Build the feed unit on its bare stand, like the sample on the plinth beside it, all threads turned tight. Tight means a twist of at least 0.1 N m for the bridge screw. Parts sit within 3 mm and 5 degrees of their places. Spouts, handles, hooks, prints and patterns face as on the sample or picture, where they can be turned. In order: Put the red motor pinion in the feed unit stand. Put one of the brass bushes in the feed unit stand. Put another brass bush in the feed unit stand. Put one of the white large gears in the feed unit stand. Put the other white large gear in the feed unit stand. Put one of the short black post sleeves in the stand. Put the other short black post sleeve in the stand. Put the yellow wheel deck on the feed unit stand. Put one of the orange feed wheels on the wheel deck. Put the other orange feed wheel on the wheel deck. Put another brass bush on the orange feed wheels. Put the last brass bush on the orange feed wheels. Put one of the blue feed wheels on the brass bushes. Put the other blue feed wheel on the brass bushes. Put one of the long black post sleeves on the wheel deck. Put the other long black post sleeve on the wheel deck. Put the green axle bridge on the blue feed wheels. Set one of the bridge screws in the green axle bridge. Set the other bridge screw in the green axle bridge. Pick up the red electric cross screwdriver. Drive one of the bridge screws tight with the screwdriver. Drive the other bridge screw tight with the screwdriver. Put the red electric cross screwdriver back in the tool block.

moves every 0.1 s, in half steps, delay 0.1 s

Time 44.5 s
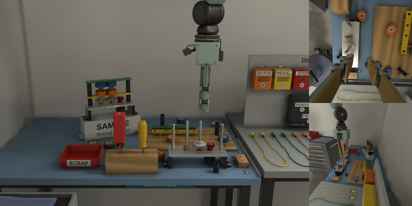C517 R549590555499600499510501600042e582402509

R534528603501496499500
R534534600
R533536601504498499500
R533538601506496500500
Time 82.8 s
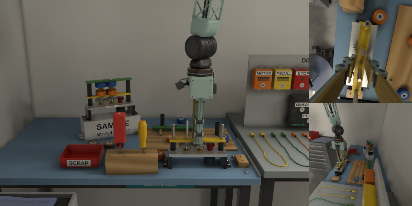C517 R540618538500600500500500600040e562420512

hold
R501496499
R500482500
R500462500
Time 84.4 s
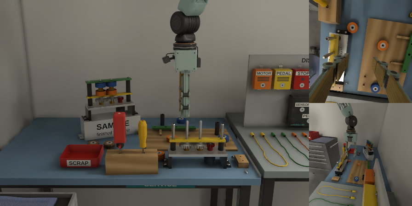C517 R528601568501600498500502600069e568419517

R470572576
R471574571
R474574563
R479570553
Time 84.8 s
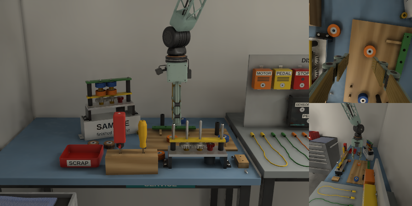C517 R521616583502600498500502600069e563438527

R486556535
R492538518
R497518506
hold
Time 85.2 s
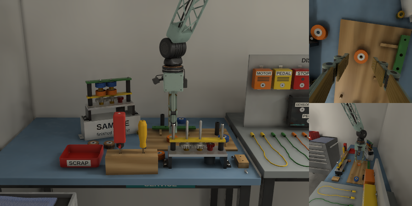C517 R519625588501600499500501600069e562446531

R500502500
hold
hold
hold
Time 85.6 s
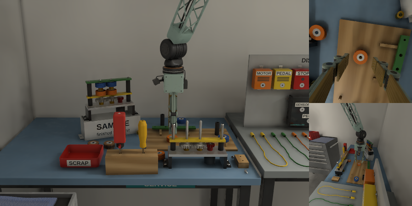C517 R519625588500600500500500600069e562446531

R500514500
R500532500
R500544500
R499544501
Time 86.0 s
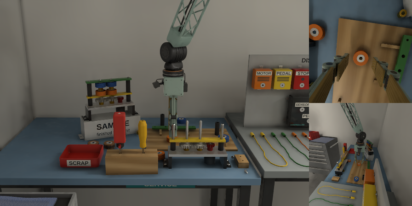C517 R519631588501600500500500600069e561450532

R499536501
R500530500
R501514499
hold
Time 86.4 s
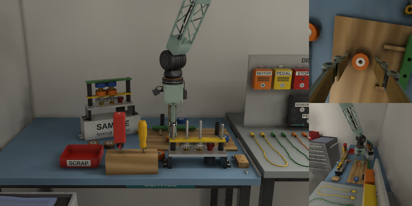C517 R519637588500600500500500600069e559455534

R500500500
hold
R500500500500500500469
R500500500
hold
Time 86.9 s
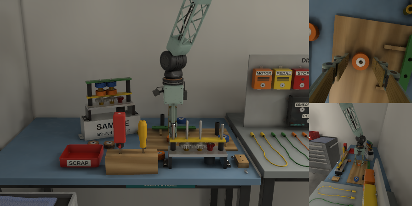C517 R519637588500600500500500600068e559455534

hold
hold
hold
hold
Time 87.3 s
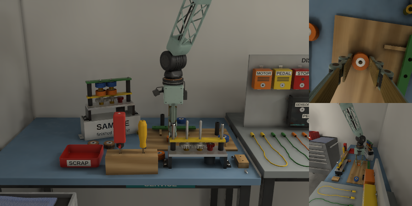C517 R519637588500600500500500600047e559455534

hold
R500482500
R500462500
R503434494
R506414489
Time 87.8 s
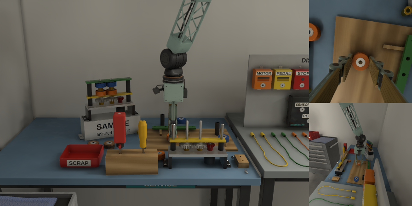C517 R519632588500600501500499600047e561449532

R513406473
R519408460
R524416447
R529422437
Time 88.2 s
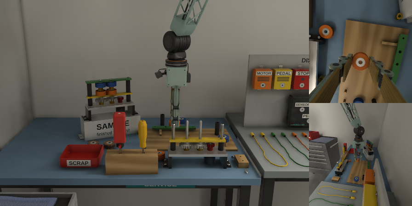C517 R523612581499600502500498600047e566429523

R533432430
R536440425
R536448419
R538454415
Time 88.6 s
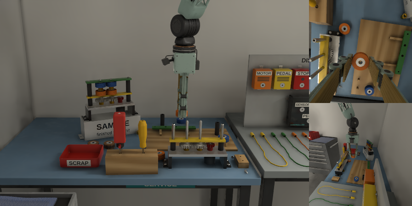C517 R530598566499600502500498600047e571412512

R539462413
R542470413
R542484416
R536496425
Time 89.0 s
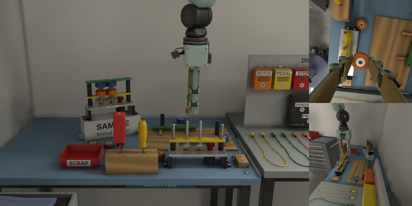C517 R538590547499600502500498600047e575400502

R523510448
R512518472
R505514490
hold
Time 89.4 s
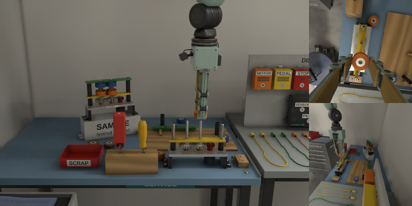C517 R543592538500600501500499600047e574400501

hold
hold
R500510500
R500516500
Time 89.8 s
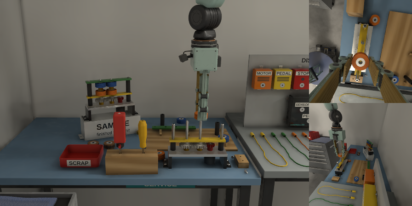C517 R543592538500600500500500600047e574400501

R500522500
R501526499
R500544500
R500564500
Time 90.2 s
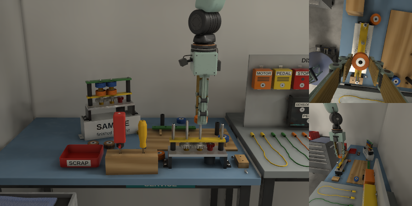C517 R543598538500600500500500600047e571405505

R500566500
R500556500501500501500
R500538500
R500526500
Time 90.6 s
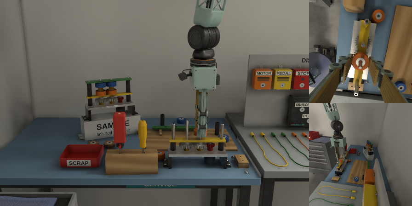C517 R543611538500600500500500600047e566415511

R500512500
hold
hold
R500504500500500500513
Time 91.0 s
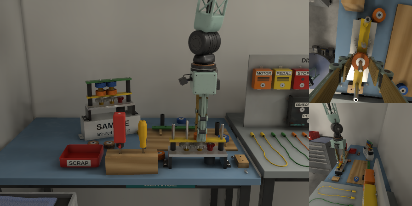C517 R543613538500600500500500600047e565415511

hold
hold
hold
hold
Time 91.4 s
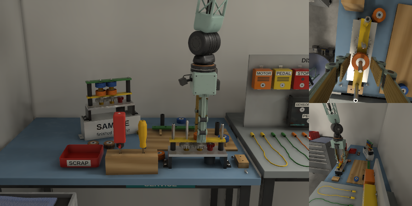C517 R543614538500600500500500600061e565416511

hold
R500490500
R500472500
R500444500
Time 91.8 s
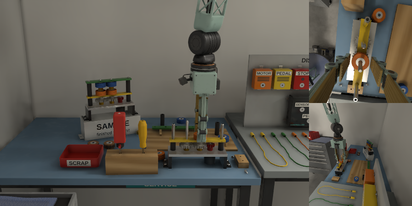C517 R543611538500600500500500600061e566414510

R500416500
R496402501500504500500
R483406505499512499500
R466430510497520500508
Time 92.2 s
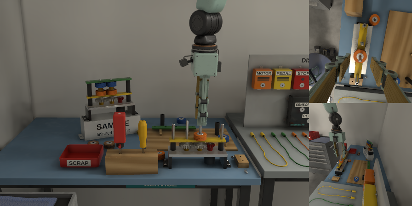C517 R542592538499600501504499600061e574399500

R451462516497530500500
R443486518499536499500
R440500518499538499500
R440510518500536500500
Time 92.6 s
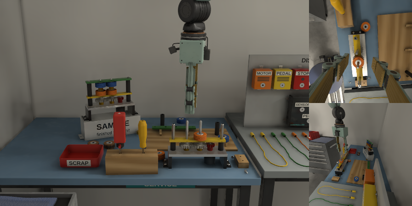C517 R530586542500600500529500596069e570400498

R443518518501536501500
R441528520501536501500
R443536518501536501500
R443550518501536504500
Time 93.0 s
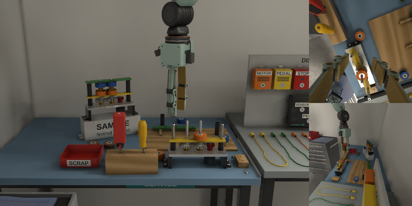C517 R518592546501600500554500584069e562408500

R443566518501536504500
R449582516503532503500
R457596513501526501500
R470600509503520503500
